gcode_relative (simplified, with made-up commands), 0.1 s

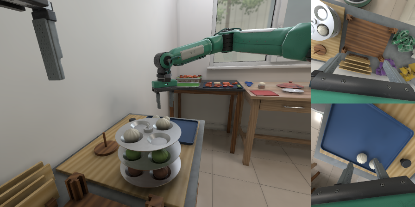R 595 -350 936, -1 1 -100, 85 53 0, 52. L 638 204 1152, 0 0 -100, 0 100 0, 110. Base. Camera 449 302 1164, 27 -91 -31, -96 -27 -5

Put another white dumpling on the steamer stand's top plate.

T1 G91 G1 X0.1 Y-4.2 Z-11.4 A0.0 B-0.5 C1.2 S52.5
T2 G91 G1 X0.1 Y-0.4 Z0.0
